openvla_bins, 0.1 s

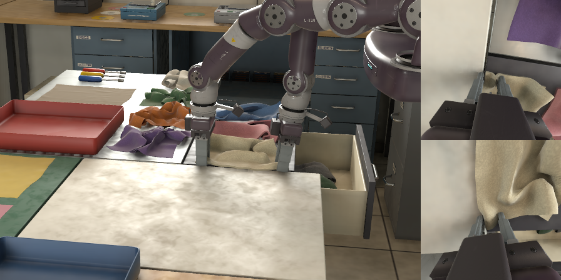R 183 60 1706, -15 92 36, -2 -36 93, 35. L -19 46 1735, -1 93 37, 15 -36 92, 33. Base. Camera 1456, 2 -94 -34

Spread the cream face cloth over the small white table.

128 129 127 128 128 128 75 128 129 127 129 128 128 74 128 128 128
